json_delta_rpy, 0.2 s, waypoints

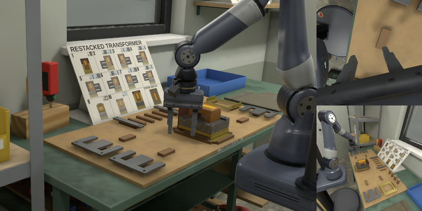R 312 228 969, -1 -1 -100, 84 55 -1, 55. Base. Camera -356 1169 1375, 60 -75 -28, -77 -64 6

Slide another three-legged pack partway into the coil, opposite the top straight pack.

{"arm": {"position": {"x": 9.5, "y": 46.1, "z": -9.4}, "rotation": {"roll": 0.4, "pitch": 0.1, "yaw": -9.2}}}
